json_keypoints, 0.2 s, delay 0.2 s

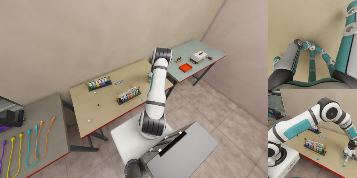R 506 -426 22, 0 0 -100, 32 95 0, 13, tips 0 -14 146, 108 -35 133, 9 12 146, -9 12 146, -109 -36 132. Base. Camera 4 145 861, 49 -31 -82, -53 -85 0
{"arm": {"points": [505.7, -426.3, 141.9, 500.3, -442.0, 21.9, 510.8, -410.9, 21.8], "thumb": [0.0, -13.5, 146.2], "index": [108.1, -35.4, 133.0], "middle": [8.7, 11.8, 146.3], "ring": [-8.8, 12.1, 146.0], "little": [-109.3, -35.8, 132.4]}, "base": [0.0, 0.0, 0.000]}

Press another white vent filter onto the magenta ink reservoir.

{"arm": {"points": [506.2, -426.0, 149.9, 502.8, -435.9, 29.9, 509.3, -416.6, 29.9], "thumb": [0.0, 2.6, 136.0], "index": [99.3, -32.5, 139.4], "middle": [-0.7, -0.5, 137.2], "ring": [-0.3, 0.0, 137.9], "little": [-99.4, -32.2, 139.7]}, "base": [0.0, 0.1, 0.000]}
